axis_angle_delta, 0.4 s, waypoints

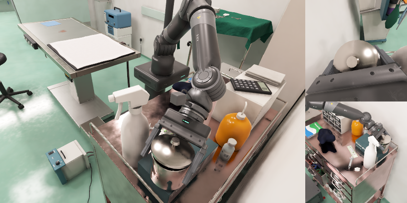R 638 -620 1042, 17 -80 -57, -98 -20 0, 100. Camera 766 -811 1403, -54 56 -62, 68 73 7

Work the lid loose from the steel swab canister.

position: -0.1 0.1 -0.7; rotation: 0.97 0.23 0.00 4.5; gripper: 9.1
